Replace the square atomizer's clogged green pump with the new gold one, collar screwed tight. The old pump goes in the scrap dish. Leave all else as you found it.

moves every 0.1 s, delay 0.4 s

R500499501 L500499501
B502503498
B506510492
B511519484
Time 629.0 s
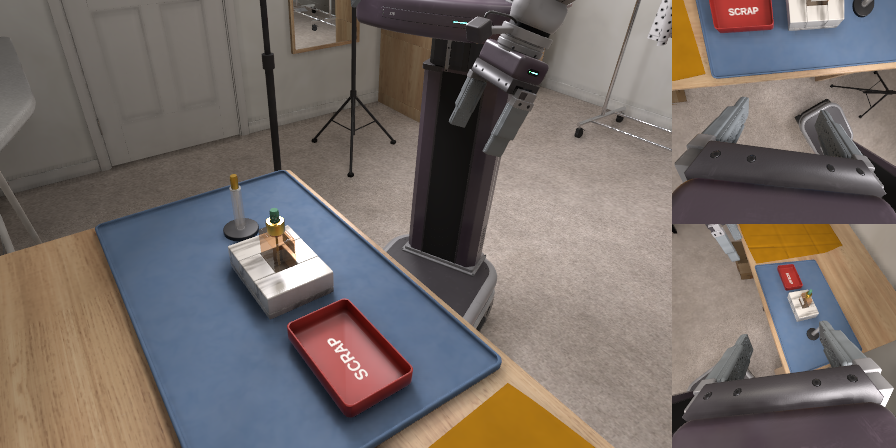C535 R499545500506566425411470466094e522449570 L551580420466593491471498596094e586474468

B517528476
B523537469
B527544463
B531549459
B534552456
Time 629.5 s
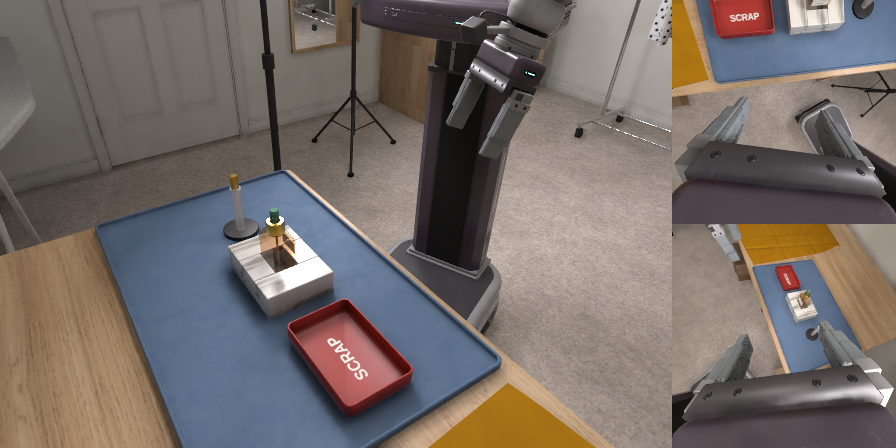C535 R499544497504565424410470470094e524449567 L549579416466594492474499597094e586474464

R500500500 B535554453
B535555452
B535554453
B533551456
B530547460
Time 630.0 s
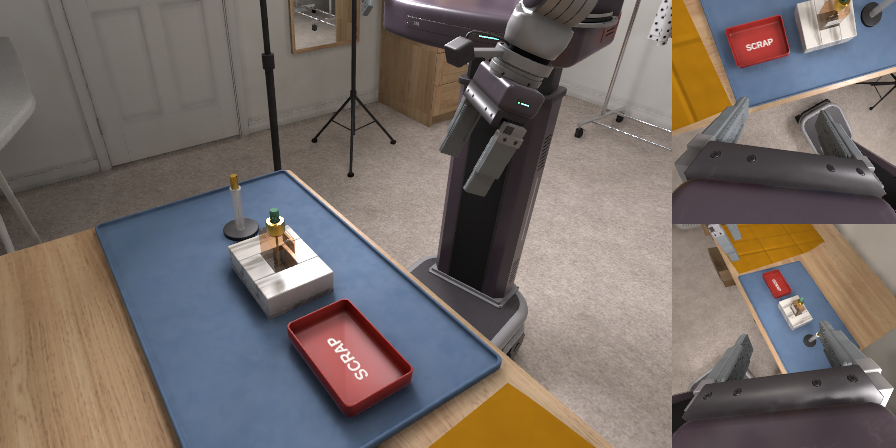C535 R503544479492566425406470484094e537449547 L539580392465593498489498599094e583474436

B526542465
B522535470
B516527477
B510518485
B505508493
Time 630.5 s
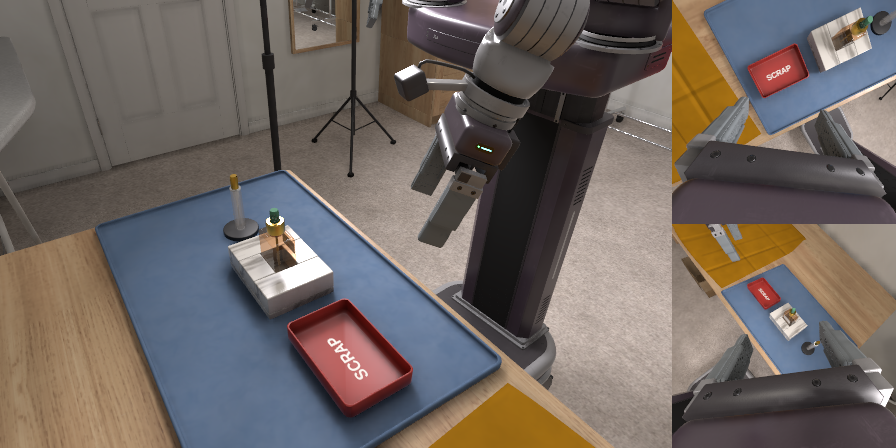C535 R503545461480566428405470499094e548449521 L524580368465594504506498600094e574474404

hold
hold
hold
hold
hold
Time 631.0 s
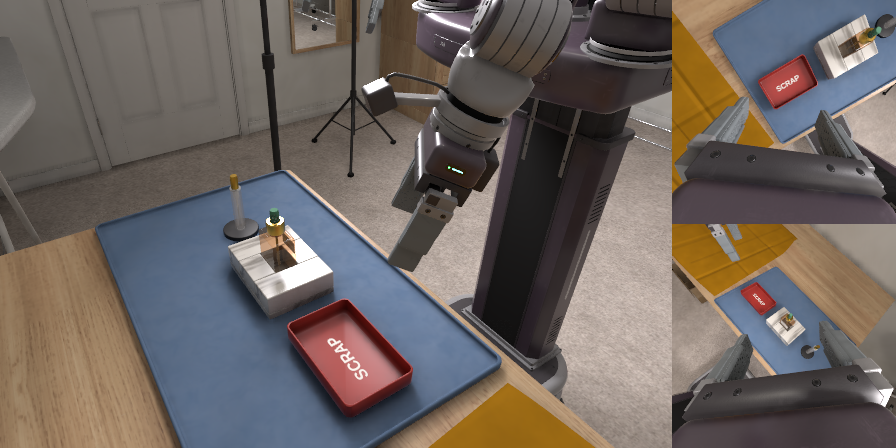C535 R502544454475566429405470506094e551449509 L517580360465593506512498599094e568474391

hold
L501499501
hold
hold
R499504495500500494496
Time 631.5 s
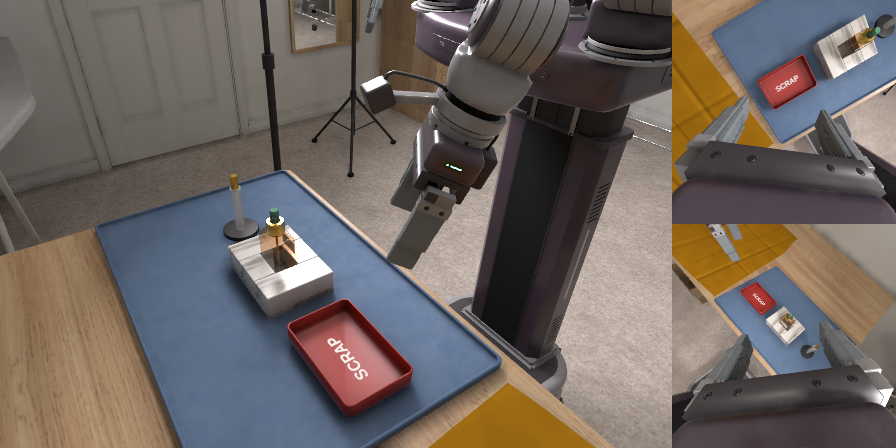C535 R502545454475566429405470505094e551449509 L517580361465594506512498599094e568474391

R496511488501499486486
R491518481503499479500
R488525475506499473486
R485533470512499471500
R483538467517500472494
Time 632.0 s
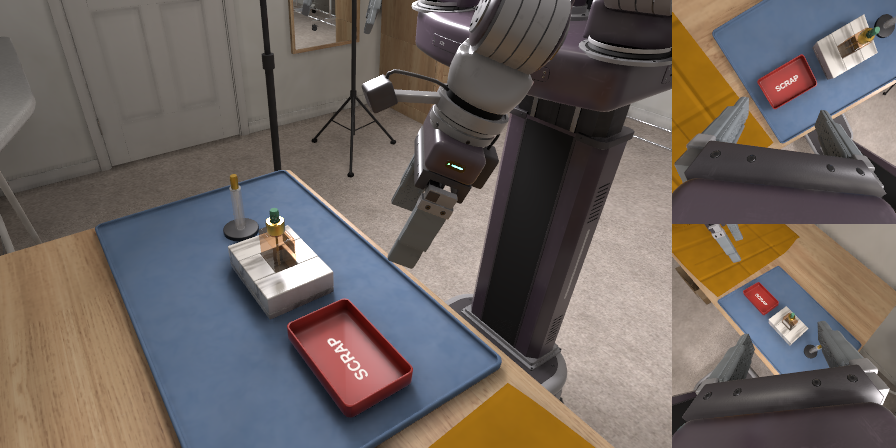C535 R501546453479567429403476505080e549449509 L518580361465593506512498599094e568474391

R482541467522503479500
R482543469526505487500
R480544471527508495500
R478544472527510502500
R477543472524513508500
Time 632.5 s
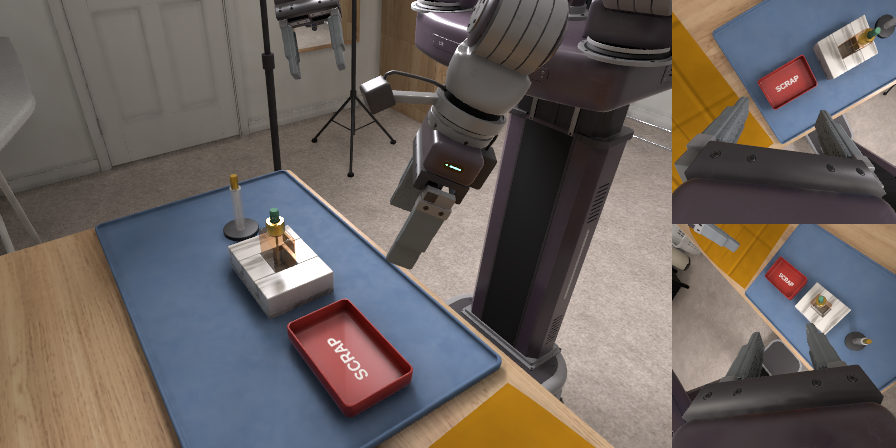C535 R493563437518582446403524506060e519457491 L517580361465594506512498599094e568474391

R477542474521514512500
R481537479516512513500
R486531485510509512500
R493522493504505508500
R498514499
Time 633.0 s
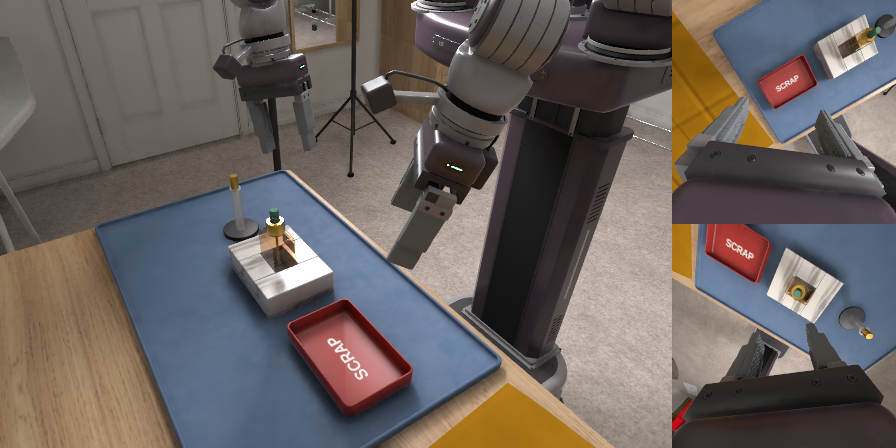C535 R481587421514598487408517535060e507479465 L517580361465594506512498599094e569474391

R500507501
R500503501
R500501501500500500500
R501500501
hold
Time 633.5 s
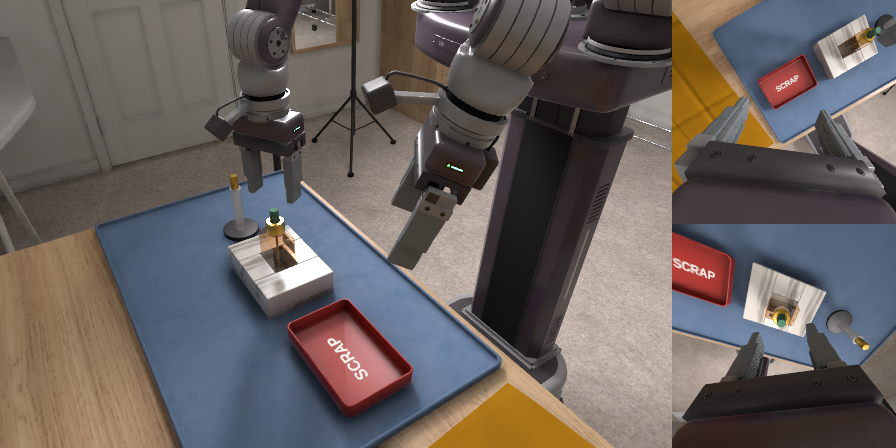C535 R476601415500600500411500546060e507494453 L517580361465594506512498599094e569474391

hold
hold
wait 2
R501498502
hold
hold
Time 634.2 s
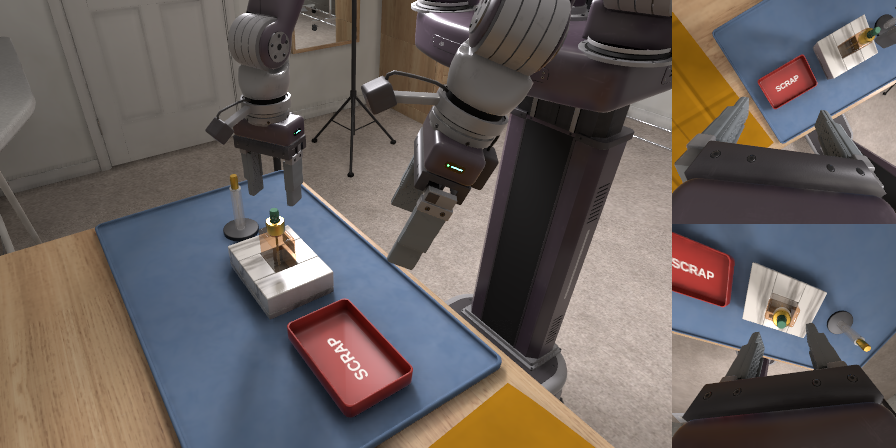C535 R476601415500600500411500546060e507495453 L517580361465594506512498599094e569474391

hold
R499506499
R499514497500500500493
R499522496
R499526496500500500485
R500523498
R500516500499500501484
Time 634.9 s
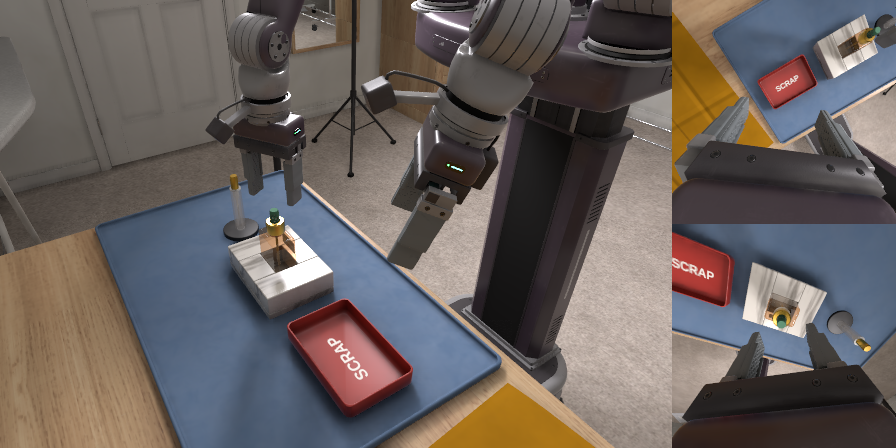C535 R476602415500600500411500546060e507496453 L517580361465594506512498599094e569474391

R500508501
R501502501499500500460
R501500501500500500460
R500499501500500500490
R500499501500500500490
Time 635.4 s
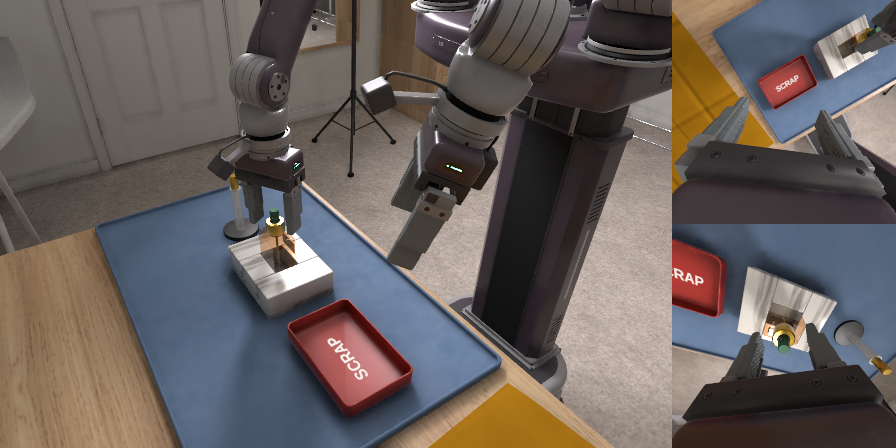C535 R475614413500600500411500546048e505506450 L517580361465594506512498599094e569474391

R500499501500496500490
R500499502500476500500
R501499502500453500500
R501499501500443500500
R501499501500441500500
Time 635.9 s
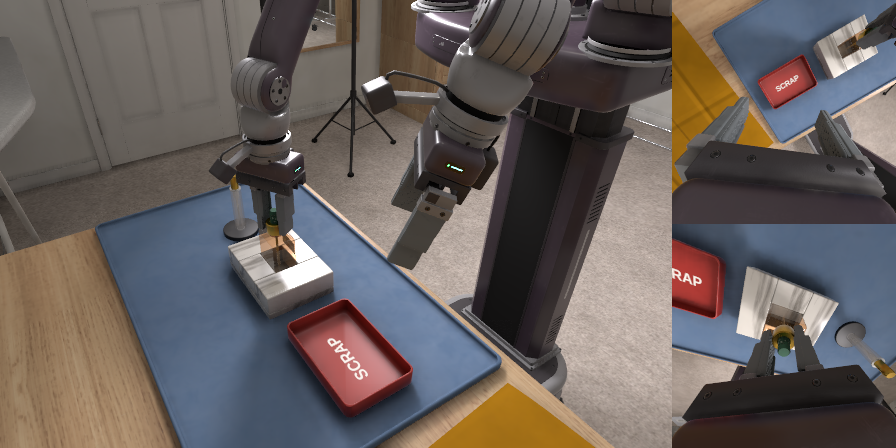C535 R475615413500600500411500546029e505507450 L517580361465594506512498599094e569474391

R501499501500441499500
R501499501500440499500
R501499501500441499500
R501499501500441499500
R501499502500441499500
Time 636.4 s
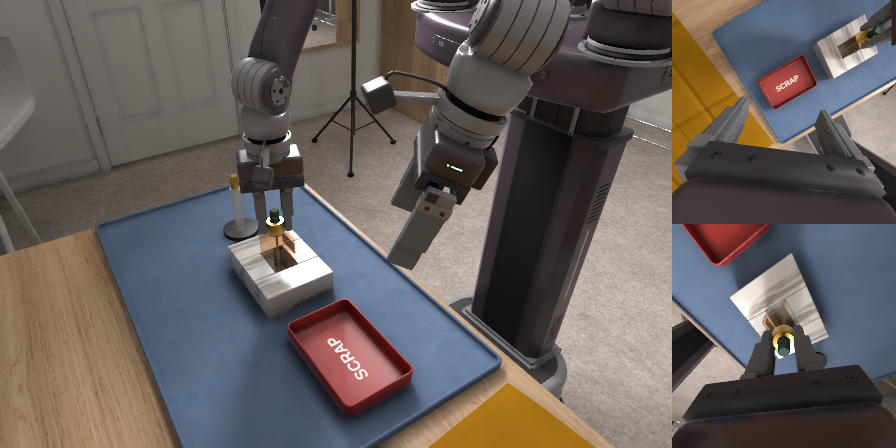C535 R475615413499600500406500467029e505507450 L517580361465594506512498599094e569474391

R501499502500441500500
R501499502500441500500
R501499502501440500500
R501499502501441499500
R501499502501441500500
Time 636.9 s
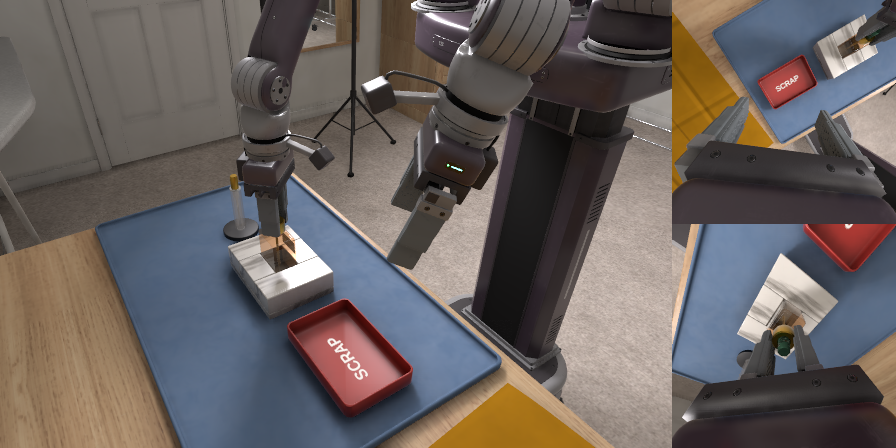C535 R475615413500600500489500401029e505507450 L517580361465594506512498599094e569474391

R501499502500441500500
R501499502500441500500
R500499502501441500500
R500499502501440500500
R500499502500441500500
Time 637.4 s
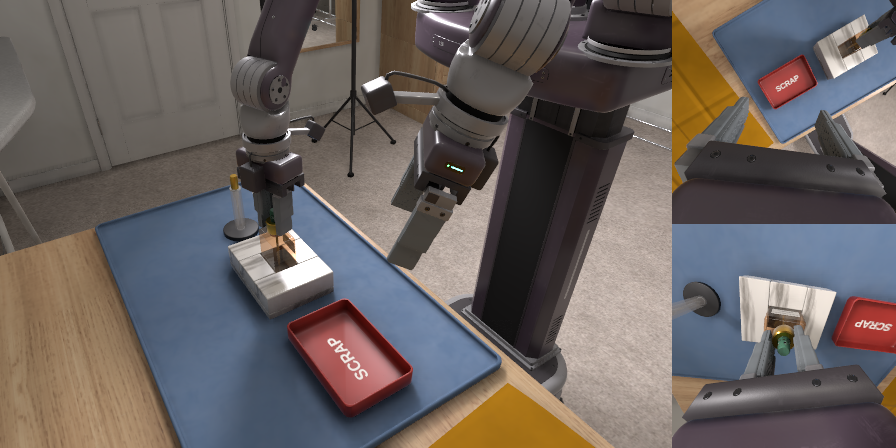C535 R475615413500600500585500447029e505507450 L517580361465594506512498599094e569474391

R500499502500441500500
R500499501500441500500
R500499501500441500500
R500499501500441500500
R500499502500441501500
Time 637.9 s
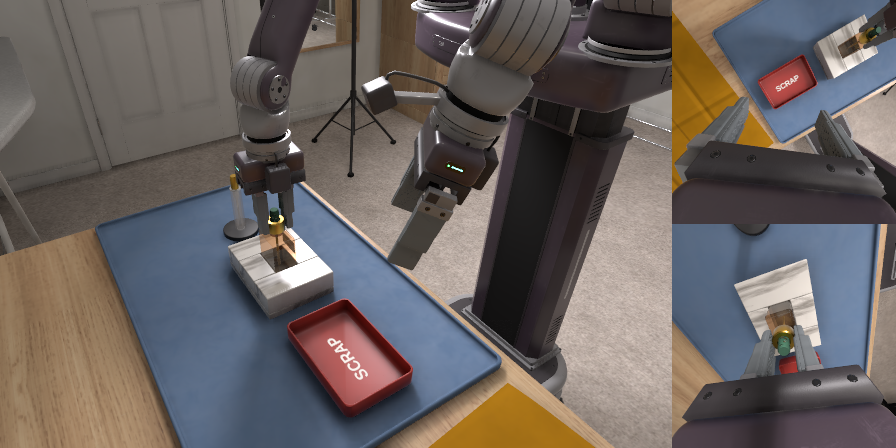C535 R475615413500600500584500554029e505507450 L518580361465593506512498599094e569474391

R500499502499441500500
R500499501500445500511
R500499501500465500500
hold
hold
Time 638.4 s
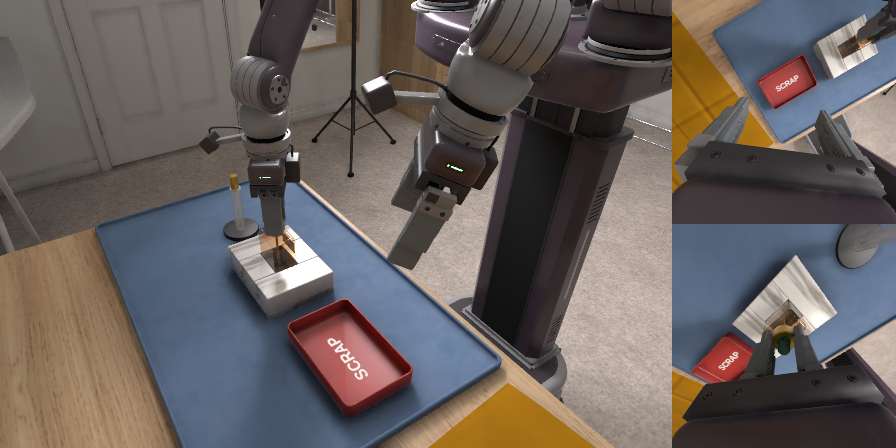C535 R475614413500600500489500599029e506507450 L517580361465594506512498599094e569474391

R501499501500504500500
R501499501500525500500
R500499501500547501500
R500499501500557501500
R501499501499560500500
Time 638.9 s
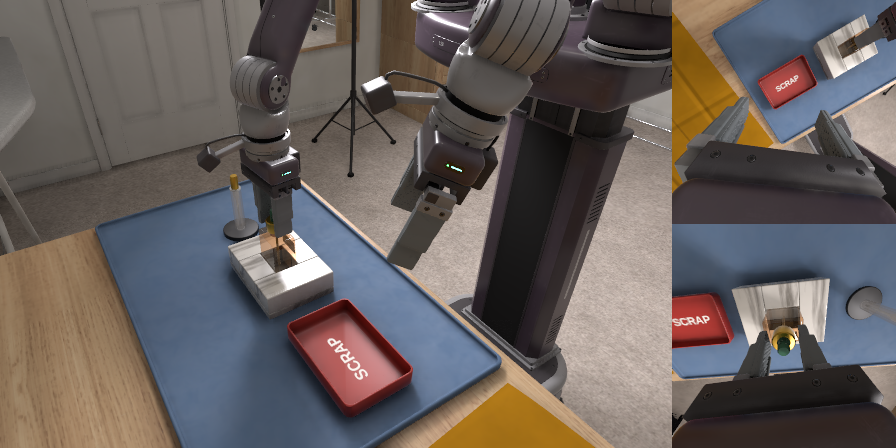C535 R475614413500600500440500580040e505507450 L517580361465594506512498599094e569474391

R500499501499560500500
R500499501500559500500
R501499501500559500500
R501499501500559500500
R501499502500559500500
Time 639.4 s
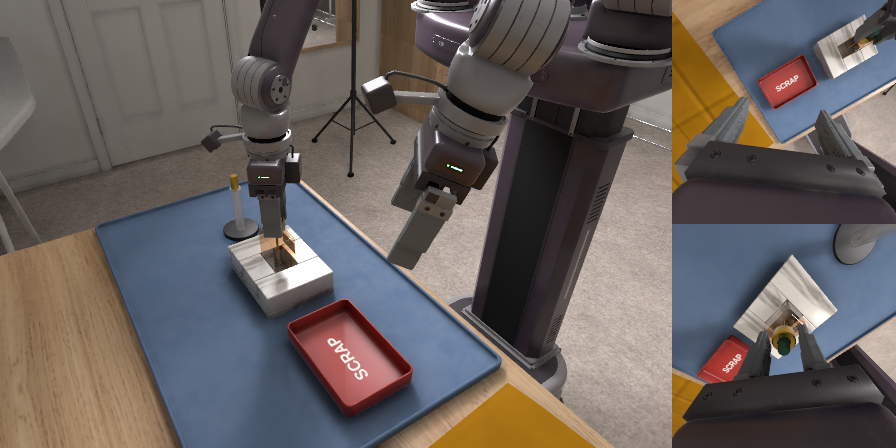C535 R475614413500600500517500599040e506507450 L517580361465594506512498599094e569474391

R500500502500559500500
R500499501500559500500
R500499501500560500500
R501499501500559500500
R501499501500559500500
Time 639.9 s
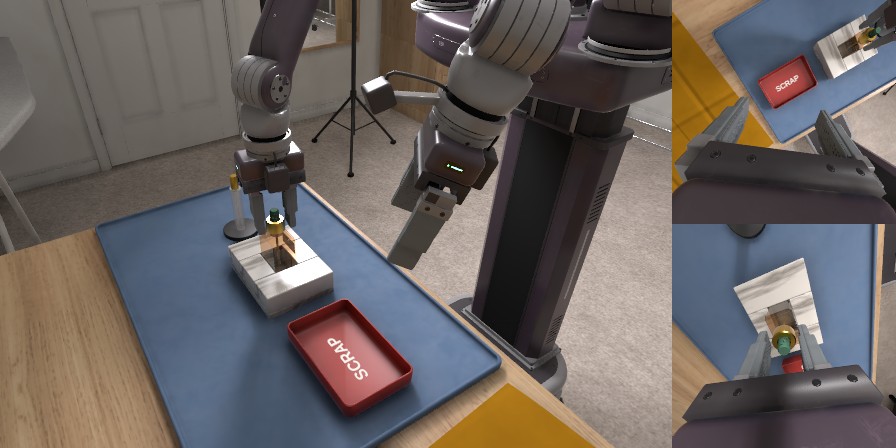C535 R475614413500600500596500528040e506507451 L517580361465594506512498599094e569474391

R501499501500559500500
R500499501499559500500
R500499501499559500500
R501499502500559500500
R501499501500559500500
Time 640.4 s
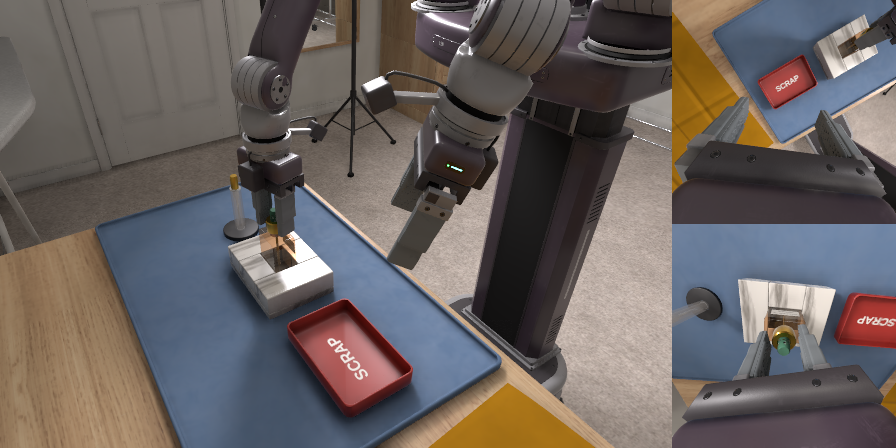C535 R475614413500600500567500426040e506507450 L517580361465594506512498599094e569474391

R500499501500555500460
R500499501500535500500
hold
hold
hold
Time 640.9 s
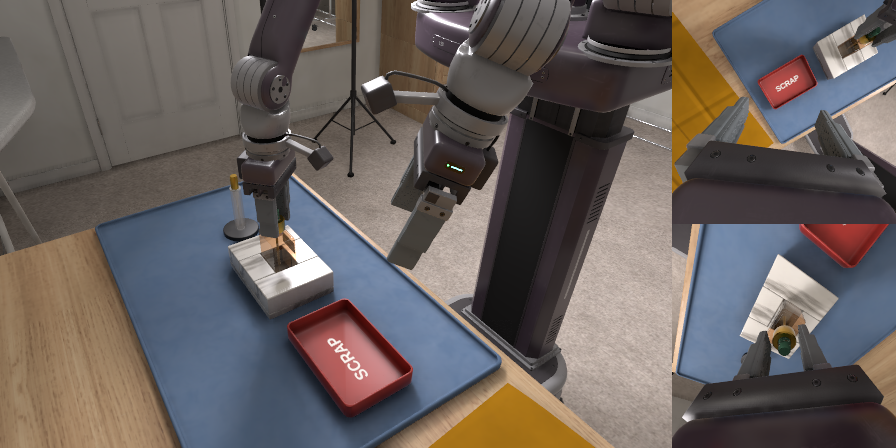C535 R475614413500600500462500407040e506507451 L517580361465594506512498599094e569474391

hold
R501499501500475500500
R501499501500450500500
R501499501500442500500
R501499502500442500500
R501499502500441500500
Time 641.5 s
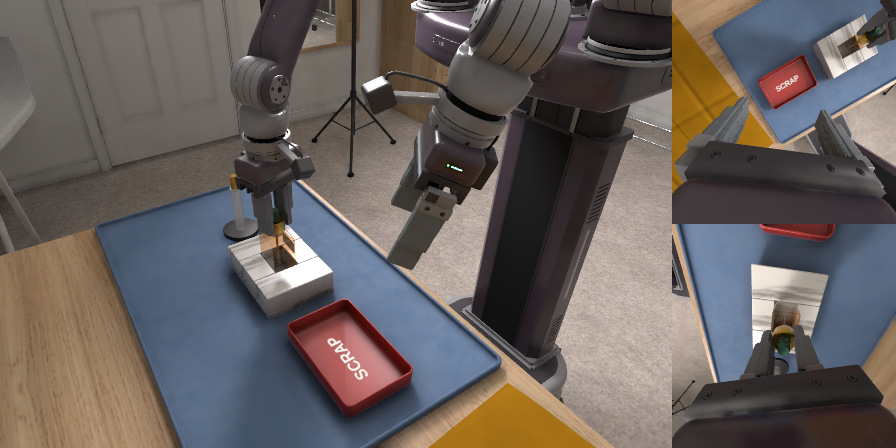C535 R475614413500600500436500423029e506507451 L517580361465594506512498599094e569474391

R500499502500441500500
R500499501500441499500
R501499501500440500500
R501499502500441500500
R501499502500441500500
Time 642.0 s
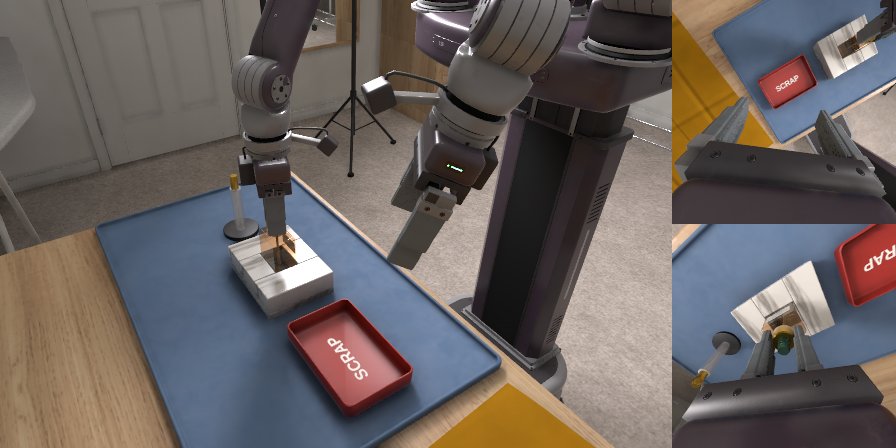C535 R475614413499600500534500406029e506507451 L517580361465594506512498599094e569474391

R501499502500441500500
R501499502501440500500
R501499501501441500500
R501499501500441500500
R500499502500441500500
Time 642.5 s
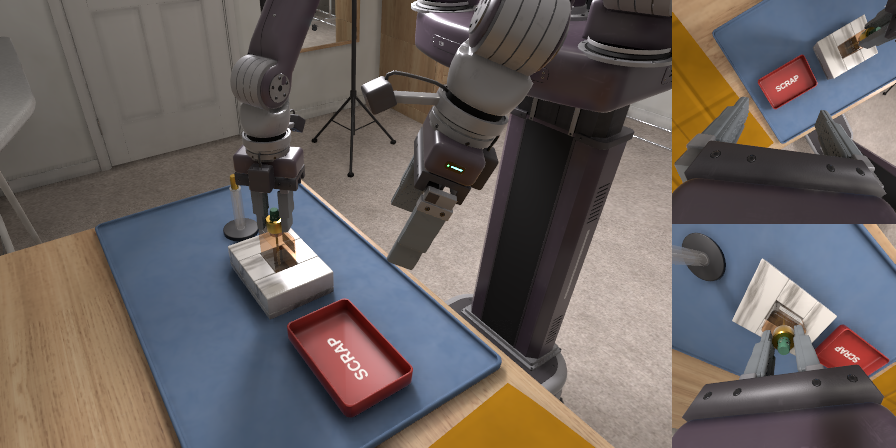C535 R475614413500600499599500489029e506507451 L517580361465594506512498599094e569474391

R500499502500441500500
R500499502500441500500
R500499502500441500500
R500499502500441500500
R500499501501445500511
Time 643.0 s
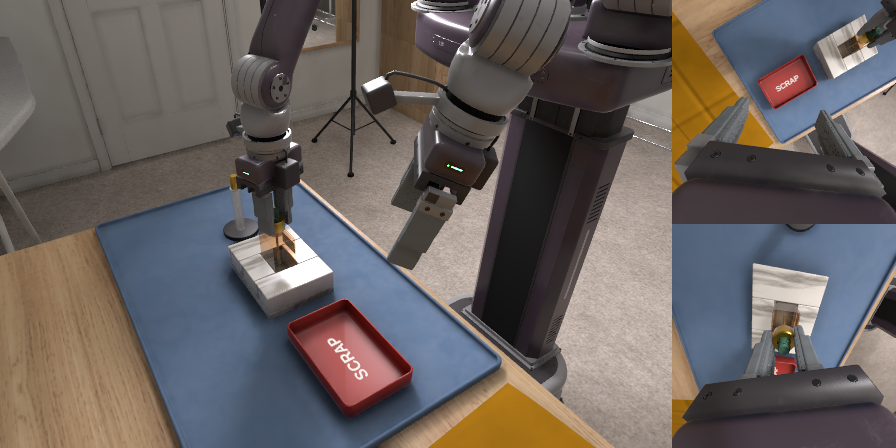C535 R475614413500600500552500585029e506507451 L517580361465594506512498599094e569474391

R500499501501466500500
R501499501500488500500
hold
R500499501500504500500
R500499501500525500500
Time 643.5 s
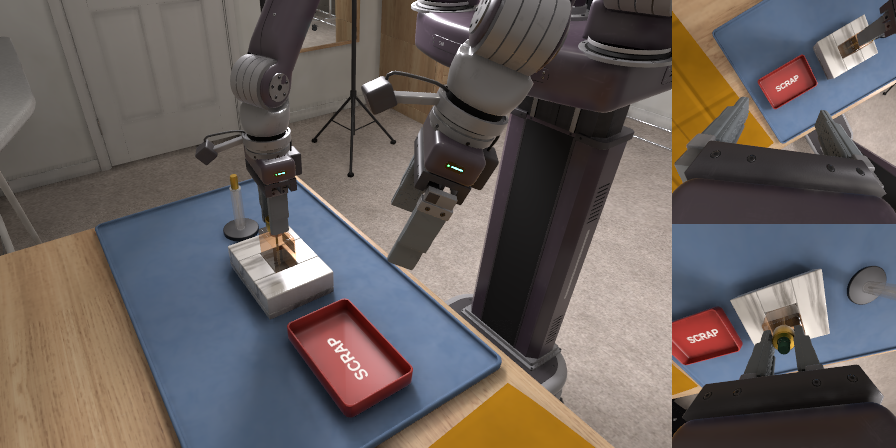C535 R475614413500600500448500586031e506507451 L517580361465594506512498599094e569474391

R500499501500548501500
R501499502500557501500
R501499501499559500500
R500499501499559500500
R500499501500559500500
